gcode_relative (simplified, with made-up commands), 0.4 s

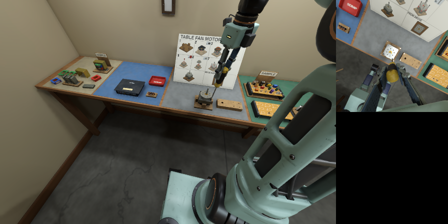R 495 19 232, 2 2 -100, 68 -73 0, 31. Base. Camera -6 152 522, 61 14 -78, 22 -98 0

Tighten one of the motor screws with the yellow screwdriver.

G91 G1 X0.1 Y-0.8 Z5.7 A-0.1 B0.3 C33.3 S0.0
